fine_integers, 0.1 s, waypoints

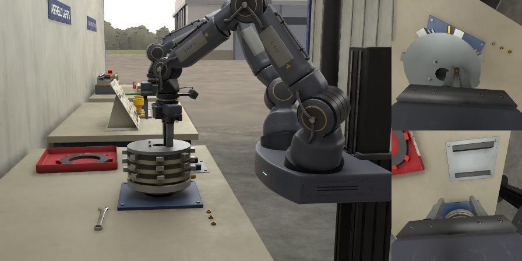R 490 -298 1041, 0 0 -100, -100 0 0, 62. L 461 -21 998, 0 0 -100, -32 95 0, 12. Base. Camera 516 1374 1289, -10 -98 -18, -100 10 0
49022,-29822,104099,-22239,22130,32,6215,46098,-2092,99821,-5134,30980,18,1244,0,0,0

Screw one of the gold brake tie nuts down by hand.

49031,-29772,104179,-22338,22053,-20,6215,46150,-2039,99880,6147,30879,2,761,-4,44,-1
